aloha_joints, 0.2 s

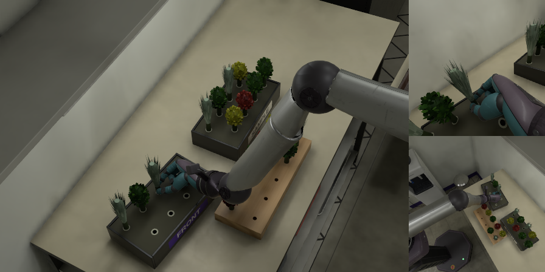R joints 6 90 17 67 17 -42 42, 761 43 82, 68 44 -59, 53 -85 -2, 2, tips 16 34 124, 16 58 126, 6 44 66, -10 40 58, -21 39 53. Torso joints 891. Base. Camera 282 682 1257, 29 -55 -78, -91 -40 -6
[0.101, 1.575, 0.289, 1.175, 0.303, -0.740, 0.728, 0.02, 0.016, 0.034, 0.124, 0.016, 0.058, 0.126, 0.006, 0.044, 0.066, -0.010, 0.040, 0.058, -0.021, 0.039, 0.053, 0.891, 0.000, 0.000, 0.000]

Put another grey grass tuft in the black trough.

[0.102, 1.575, 0.289, 1.175, 0.302, -0.739, 0.729, 0.07, 0.016, 0.030, 0.124, 0.015, 0.062, 0.126, 0.006, 0.044, 0.065, -0.010, 0.041, 0.058, -0.021, 0.040, 0.054, 0.891, 0.000, 0.000, 0.000]
